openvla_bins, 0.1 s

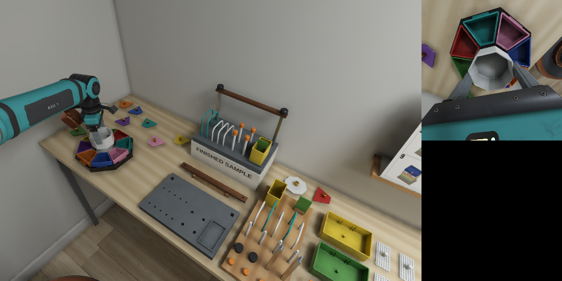R -467 -28 948, -8 73 68, 20 68 -71, 88. Base. Camera 764, 7 -73 -68

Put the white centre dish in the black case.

128 130 129 128 128 128 180 128 128 128
